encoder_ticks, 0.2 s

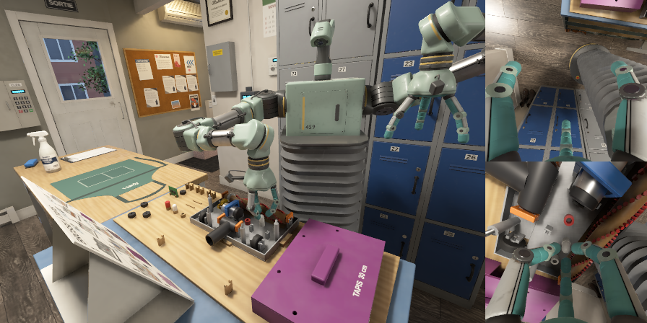R joints 76 44 -79 120 -138 117 60, 424 -189 64, 0 1 -100, -91 42 0, 21, tips 0 -19 147, 16 9 146, -16 9 147. L joints 127 52 -97 127 -97 115 -41, 344 225 287, 0 0 -100, 21 -98 0, 142, tips 0 82 147, 71 -41 147, -71 -41 147. Torso joints 369. Base. Camera 1006 -72 445, -91 -25 -34, -24 97 -7
2911,2549,1146,3410,479,3381,2731,21,0,-19,147,16,9,146,-16,9,147,3490,2636,946,3494,941,3361,1581,142,0,82,147,71,-41,147,-71,-41,147,369,0,0,2048

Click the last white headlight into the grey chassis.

2959,2604,1161,3425,523,3406,2682,25,0,-21,147,18,10,147,-18,10,147,3490,2635,947,3495,942,3361,1582,142,0,82,147,71,-41,147,-71,-41,147,369,0,0,2048
